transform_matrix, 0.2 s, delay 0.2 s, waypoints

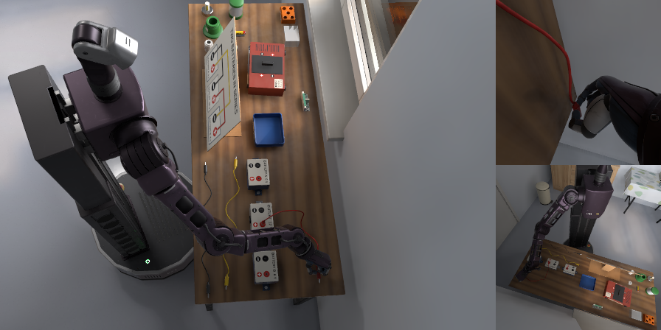R 449 -573 37, -20 -61 -77, 93 -37 5, 3, tips 14 27 90, 16 46 93, 6 38 52, -8 35 47, -19 35 43. Base. Camera 57 -622 1503, 22 31 -92, 90 -43 7
matrix: 0.312 0.929 -0.197 0.449 0.704 -0.366 -0.609 -0.573 -0.638 0.051 -0.768 0.037; gripper: 0.003; thumb: 0.014 0.027 0.090; index: 0.016 0.046 0.093; middle: 0.006 0.038 0.052; ring: -0.008 0.035 0.047; little: -0.019 0.035 0.043
base: 0.000 0.000 0.000

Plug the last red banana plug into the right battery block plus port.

matrix: 0.354 0.923 -0.154 0.434 0.775 -0.381 -0.505 -0.567 -0.524 0.060 -0.850 0.045; gripper: 0.000; thumb: 0.016 0.040 0.083; index: 0.018 0.031 0.082; little: -0.018 0.035 0.043
